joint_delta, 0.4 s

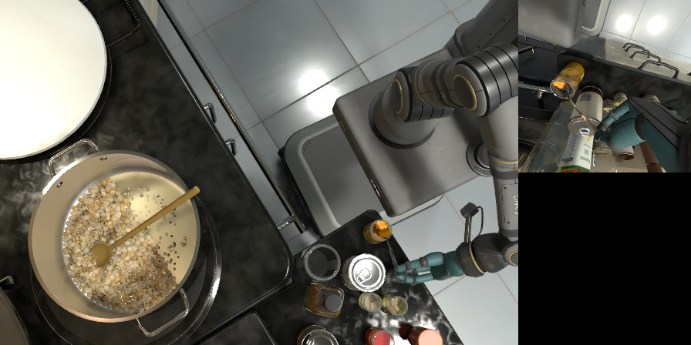R joints -72 8 17 126 -60 67 -22, 245 279 136, 93 -36 -9, 6 38 -92, 0, tips 13 35 104, 16 45 105, 1 42 104. Torso joints 528. Camera 493 174 1209, -8 -17 -98, -90 44 0

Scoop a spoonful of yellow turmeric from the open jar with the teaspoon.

R521549503432581529330500t499518492i501487494m503496498
